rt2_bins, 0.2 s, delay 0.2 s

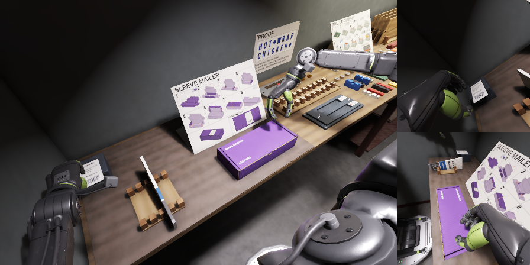R 460 -204 964, -45 12 -88, 59 78 -19, 30, tips 15 24 124, 21 69 126, 4 69 125, -12 70 121, -27 72 110. L 550 516 1006, 43 0 -90, -90 1 -43, 42, tips 15 -18 124, 21 -75 126, 4 -75 125, -13 -76 122, -27 -77 109. Base. Camera 71 379 1495, 64 -34 -69, -53 -85 -7

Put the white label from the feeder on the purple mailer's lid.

0 130 131 127 127 129 128 176 128 128 128 128 128 128 128 128 128 128 128 128 128 128 128 131 131 125 127 129 128 143 128 128 128 128 128 128 128 128 128 128 128 128 128 128 128 128 129 128
